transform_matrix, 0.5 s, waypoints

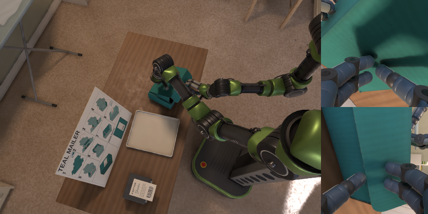R 479 -75 94, 90 -4 -44, 44 -2 90, 23, tips 0 -20 145, 12 22 146, -12 19 146. L 595 -39 123, -14 -46 -87, 54 70 -46, 2, tips 0 10 145, 12 -9 147, -12 -9 147. Base. Camera 307 486 1197, 20 -31 -93, -86 -52 -1
right matrix: 0.048 0.440 0.897 0.479 0.999 -0.023 -0.043 -0.075 0.002 0.898 -0.441 0.094; gripper: 0.023; thumb: 0.000 -0.020 0.145; index: 0.012 0.022 0.146; middle: -0.012 0.019 0.146
left matrix: -0.829 0.542 -0.140 0.595 0.538 0.703 -0.465 -0.039 -0.153 -0.461 -0.874 0.123; gripper: 0.002; thumb: 0.000 0.010 0.145; index: 0.012 -0.009 0.147; middle: -0.012 -0.009 0.147
base: 0.000 0.000 0.000

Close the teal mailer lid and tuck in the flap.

right matrix: 0.048 0.497 0.866 0.452 0.999 -0.023 -0.042 -0.074 -0.001 0.867 -0.498 0.084; gripper: 0.010; thumb: 0.000 -0.012 0.143; index: 0.012 0.017 0.145; middle: -0.012 0.014 0.145
left matrix: -0.829 0.541 -0.141 0.579 0.538 0.703 -0.465 -0.038 -0.152 -0.461 -0.874 0.101; gripper: 0.003; middle: -0.012 -0.010 0.147
